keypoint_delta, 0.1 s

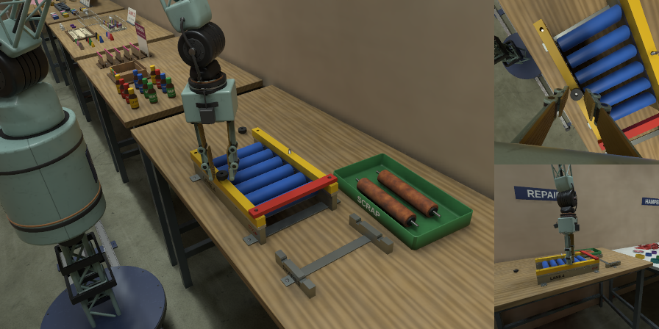R -127 602 930, 0 100 0, 99 0 -11, 42. Base. Camera 715, -5 54 84, 100 10 0

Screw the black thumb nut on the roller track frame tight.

R500499500501500479499500521 B500500500
